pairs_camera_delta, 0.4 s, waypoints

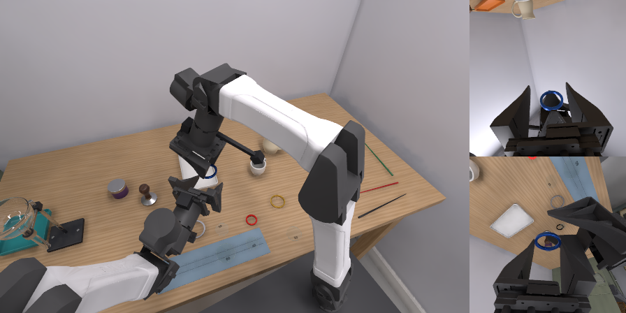R -69 31 602, -34 55 76, -42 63 -65, 49. L -69 72 629, 35 -76 55, -94 -25 25, 68. Camera 747, 0 -69 -73

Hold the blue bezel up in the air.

R: position x=-2 y=+3 z=-3 rotation rx=-1.0 ry=-1.0 rz=+0.3 grip=-2 | L: position x=-6 y=-19 z=-18 rotation rx=+5.7 ry=-0.2 rz=-2.1
